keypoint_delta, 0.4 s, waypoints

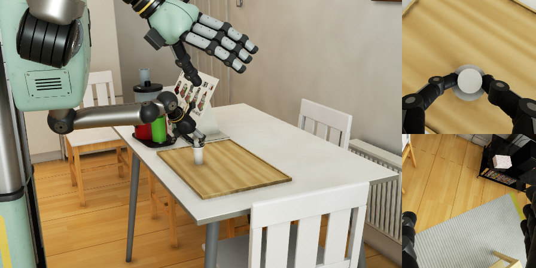R 21 153 878, 66 74 12, 56 -38 -74, 126, tips 0 -75 145, 23 74 147, 0 74 147, -23 74 147. L -45 586 1798, 39 79 48, 77 1 -64, 24, tips 0 23 145, 23 -102 129, 0 -19 147, -23 -99 133. Base. Camera 680, -1 30 96, 100 5 0

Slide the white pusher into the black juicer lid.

R500500500 L500490501486500512513501489t500487496i500509508m500519493r500507506 B500500500
